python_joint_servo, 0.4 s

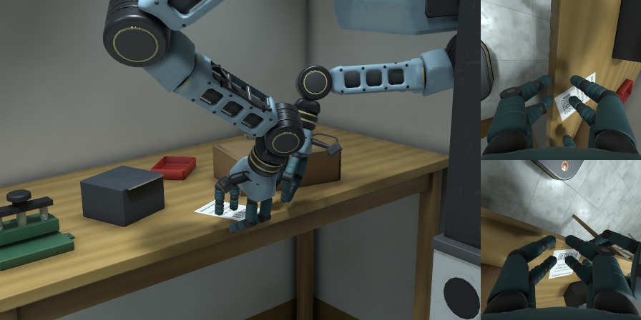R joints 20 18 -58 91 38 -69 -71, 373 24 840, 3 37 -93, -54 78 30, 12, tips 19 -15 131, 19 14 131, -19 14 131, -19 -14 131. L joints 59 31 -125 107 7 -72 -56, 369 132 820, 55 8 -83, 82 12 55, 27, tips 19 22 131, 19 -21 131, -19 -21 131, -19 21 131. Torso joints 842. Base. Camera -599 816 1274, 78 -56 -28, -59 -81 -2
right.servo_j([0.356, 0.311, -1.013, 1.585, 0.671, -1.197, -1.236])
right.gripper.move(0.012)
right.move_thumb(0.019, -0.015, 0.131)
right.move_index(0.019, 0.014, 0.131)
right.move_middle(-0.019, 0.014, 0.131)
right.move_ring(-0.019, -0.014, 0.131)
left.servo_j([1.030, 0.533, -2.188, 1.864, 0.131, -1.257, -0.975])
left.gripper.move(0.027)
left.move_thumb(0.019, 0.022, 0.131)
left.move_index(0.019, -0.021, 0.131)
left.move_middle(-0.019, -0.021, 0.131)
left.move_ring(-0.019, 0.021, 0.131)
torso.move(0.842)
base.move(0.000, 0.000, 0.000)

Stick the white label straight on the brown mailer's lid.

right.servo_j([0.316, 0.233, -0.933, 1.474, 0.757, -1.171, -1.105])
right.gripper.move(0.013)
right.move_middle(-0.019, 0.015, 0.131)
left.move_thumb(0.019, 0.021, 0.131)
left.move_index(0.019, -0.022, 0.131)
